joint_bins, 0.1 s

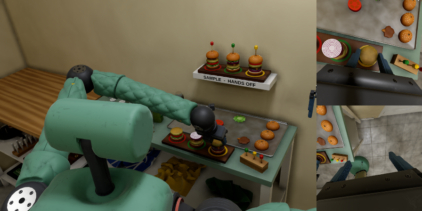R joints 144 87 -119 115 -77 112 -136, 547 -595 237, 0 0 -100, -26 -97 0, 110. L joints 107 11 -101 118 -114 73 -89, 619 -221 71, 51 -21 -84, -39 -92 0, 50. Torso joints 533. Camera -365 -278 817, 83 24 -49, 21 -97 -12

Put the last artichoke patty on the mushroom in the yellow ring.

128 128 128 128 128 128 128 255 128 128 128 128 128 128 128 158 128
